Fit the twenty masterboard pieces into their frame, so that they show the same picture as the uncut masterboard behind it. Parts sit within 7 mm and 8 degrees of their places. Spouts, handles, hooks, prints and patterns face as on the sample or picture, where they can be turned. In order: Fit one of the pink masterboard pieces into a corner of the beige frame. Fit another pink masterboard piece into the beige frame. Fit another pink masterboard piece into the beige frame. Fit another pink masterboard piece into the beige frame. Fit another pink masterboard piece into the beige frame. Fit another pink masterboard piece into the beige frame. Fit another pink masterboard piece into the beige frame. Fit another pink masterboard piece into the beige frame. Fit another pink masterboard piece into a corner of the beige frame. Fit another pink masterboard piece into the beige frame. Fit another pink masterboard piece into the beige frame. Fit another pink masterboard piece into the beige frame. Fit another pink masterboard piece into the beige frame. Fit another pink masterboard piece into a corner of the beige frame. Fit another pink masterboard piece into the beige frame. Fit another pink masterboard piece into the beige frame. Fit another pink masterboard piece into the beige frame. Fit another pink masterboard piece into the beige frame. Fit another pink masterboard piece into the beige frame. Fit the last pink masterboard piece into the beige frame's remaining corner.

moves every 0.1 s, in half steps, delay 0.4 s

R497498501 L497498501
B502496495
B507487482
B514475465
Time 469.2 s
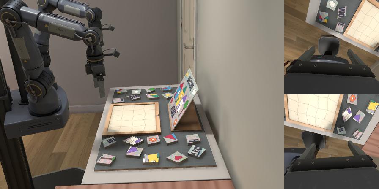C524 R451621541500600500533500405110e377537548 L438614639500600500533500405110e371538676

B519464450
B522458441
B524454436
B523456437
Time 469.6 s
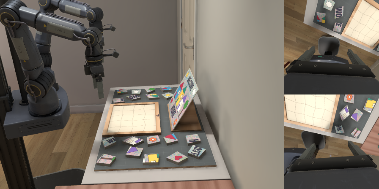C524 R451621535500600500529500404110e377537545 L441613634500600500529500404110e374538674

B521460443
B517468454
B511480472
B504491488
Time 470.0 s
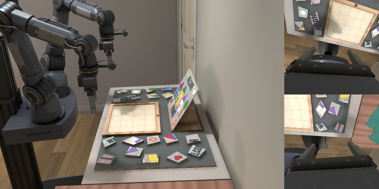C524 R450621502500600500511500401110e379537527 L459614600500600500511500401110e398538654

hold
hold
hold
hold
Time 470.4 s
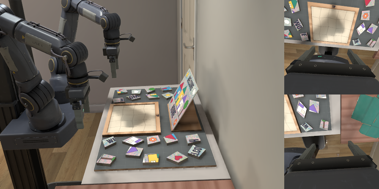C524 R445621480500600500499500400110e377537512 L465614577500600501499501400110e414538635

hold
hold
hold
R505502503500498500460 L498500503500500500460
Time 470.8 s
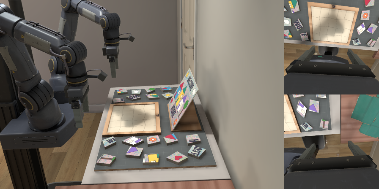C524 R445621481500600500499500400110e377537512 L465614577500600500499500400110e414538634

R518508505500496500460 L500500504500500500460
R544522506500490500460 L509508517500498500460
R570536509500482500500 L520516534
R592548512498478499500 L537530557500496500500
R602552513499476497466 L550540576500494500469
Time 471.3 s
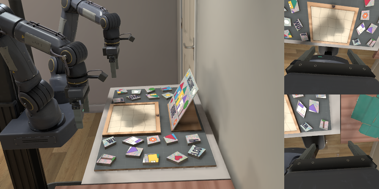C524 R446622481500600500500500400110e378538511 L465614577500600500499500400110e414538634

R609554514501474498500 L555546586500492500500
R609554514498474499500 L558546589500492500500
R609556514498474499500 L558548589500492500500
R610558515499472497500 L560550593499492497500
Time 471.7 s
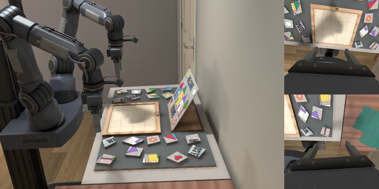C524 R460629482499600500512500401085e392540504 L470618584500600500501500400083e416539637

R609556514501472498500 L561548591499492497500
R610556513501474498500 L560548593501492498500
R610562513499474497500 L560548590500492500500
R602564513499474497500 L559548588500492500500
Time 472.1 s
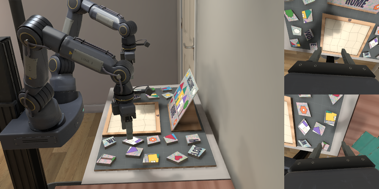C524 R484642485499600500531500405065e415549497 L483628603499600500507500400067e421541641

R588562510498478499500 L561548591501492498500
R569552508498484499500 L560548590501492498500
R543536505499490497500 L559548592500492500500
R520522502499494497500 L559550592500492500500
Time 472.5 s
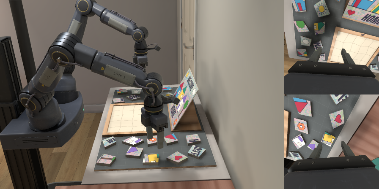C524 R509655488499600501550501413065e438565495 L497639623499600500513500401067e430546645

R504508500 L559554588501492498500
L556558584501494498500
L549558573501494498500
L538550555
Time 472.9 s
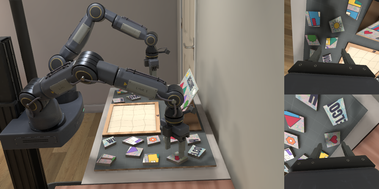C524 R525667490499600500561501420065e452581498 L511651643499600500519500402067e442555650

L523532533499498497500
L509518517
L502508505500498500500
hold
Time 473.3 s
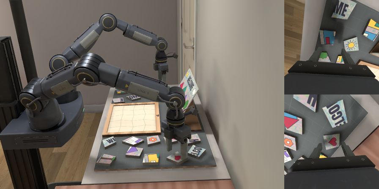C524 R526669490500600500561500421065e452582498 L524663661499600500524500403067e453570655

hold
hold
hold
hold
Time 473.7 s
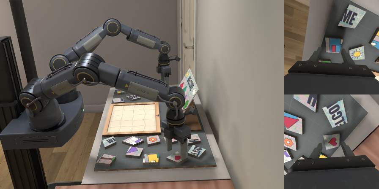C524 R525669490500600500561500421065e452582498 L527669666500600500526500403067e457576658

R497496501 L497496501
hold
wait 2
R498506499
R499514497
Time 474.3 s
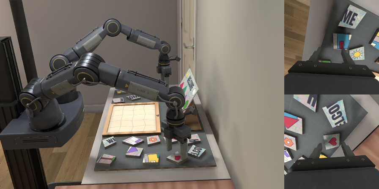C524 R525668490500600500561500421065e452581498 L527668666500600500526500403067e457575657

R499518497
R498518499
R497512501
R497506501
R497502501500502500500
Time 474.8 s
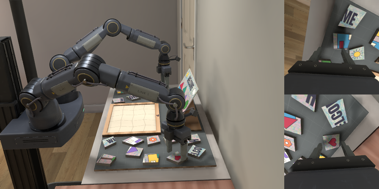C524 R526670490500600500561500421065e452582498 L527668666499600500526500403067e457575657

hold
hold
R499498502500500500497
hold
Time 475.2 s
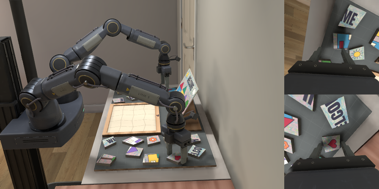C524 R526673490500600500561500421065e453584498 L527668666499600500526500403067e457575657

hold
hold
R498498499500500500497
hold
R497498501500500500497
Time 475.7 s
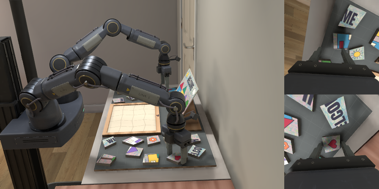C524 R526673490500600500561500421062e453584498 L527668666499600500526500403067e457575657

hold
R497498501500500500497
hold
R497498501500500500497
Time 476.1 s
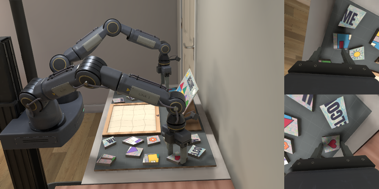C524 R526673490500600500561500421056e453584498 L527668666499600500526500403067e457575657

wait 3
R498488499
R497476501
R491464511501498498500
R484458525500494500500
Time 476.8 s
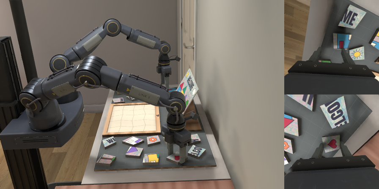C524 R526673490499600500561500421054e453584498 L527668666499600500526500403067e457575657

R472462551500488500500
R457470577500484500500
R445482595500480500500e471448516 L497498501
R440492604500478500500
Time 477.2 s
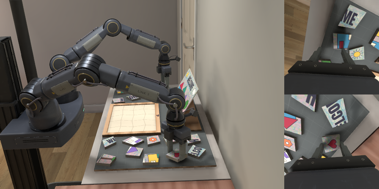C524 R525669490500600500561500421054e452581498 L527668666499600500526500403067e457575657

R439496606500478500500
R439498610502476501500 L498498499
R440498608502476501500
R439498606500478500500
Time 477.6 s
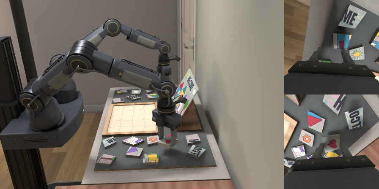C524 R517663506500600500570500429054e446569501 L527668666499600500526500403067e457575657

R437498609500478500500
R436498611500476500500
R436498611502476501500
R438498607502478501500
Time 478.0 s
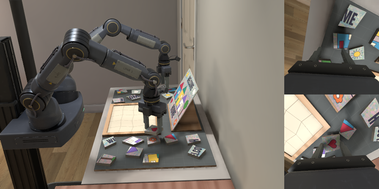C524 R504662530500600500582500442054e441561507 L527668666499600500526500403067e457575657

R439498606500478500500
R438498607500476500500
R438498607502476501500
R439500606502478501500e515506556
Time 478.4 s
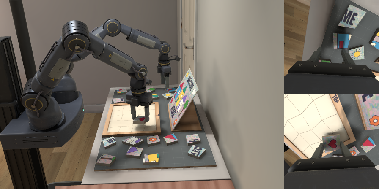C524 R490662554500600500591500458054e440556516 L527668666499600500526500403067e457575657

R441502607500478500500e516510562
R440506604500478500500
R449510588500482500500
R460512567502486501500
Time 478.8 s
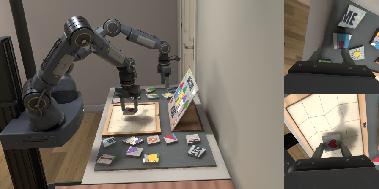C524 R477662578500600500597500474054e441554528 L527668666499600500526500403067e457575657

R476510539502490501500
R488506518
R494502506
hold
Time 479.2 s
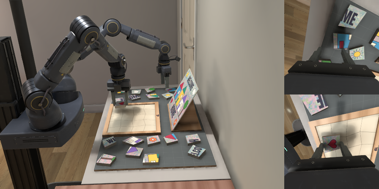C524 R466663598500600500599500488054e444556543 L527668666499600500526500403067e457575657

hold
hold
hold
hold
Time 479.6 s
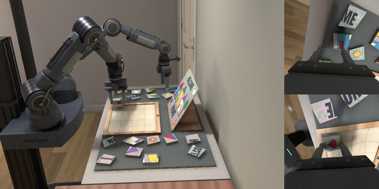C524 R461666606499600500600501494054e444558547 L527668666499600500526500403067e457575657

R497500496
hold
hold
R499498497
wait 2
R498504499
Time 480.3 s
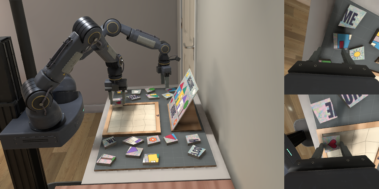C524 R461666606499600500600501494054e444558547 L527668666499600500526500403067e457575657

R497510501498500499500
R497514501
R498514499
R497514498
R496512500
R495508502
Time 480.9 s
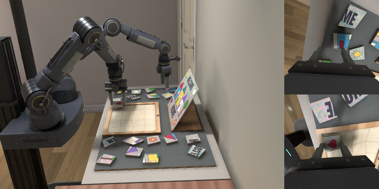C524 R461667606500600500600500494054e445558548 L527668666499600500526500403067e457575657

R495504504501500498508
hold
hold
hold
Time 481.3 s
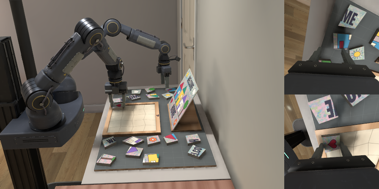C524 R461670606500600499600500494054e446560550 L527668666499600500526500403067e457575657

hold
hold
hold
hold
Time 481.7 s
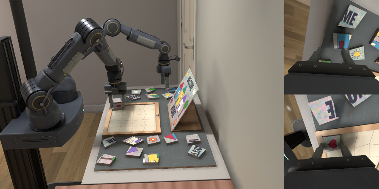C524 R461671607500600500600500494059e446560551 L527668666499600500526500403067e457575657

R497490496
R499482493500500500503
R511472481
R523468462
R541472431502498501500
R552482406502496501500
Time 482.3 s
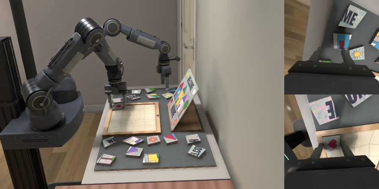C524 R461670607500600500600500494062e445560550 L527668666499600500526500403067e457575657

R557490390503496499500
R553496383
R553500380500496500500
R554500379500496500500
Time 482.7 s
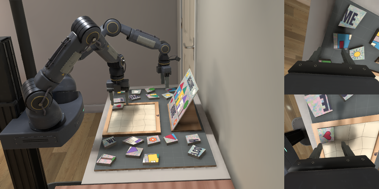C524 R466664598500600500600500495065e444557541 L527668666499600500526500403067e457575657

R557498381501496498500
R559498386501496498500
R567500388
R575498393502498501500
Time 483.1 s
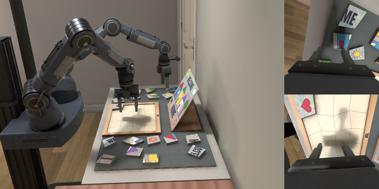C524 R478663573500600501600500498065e442556522 L527668666499600500526500403067e457575657

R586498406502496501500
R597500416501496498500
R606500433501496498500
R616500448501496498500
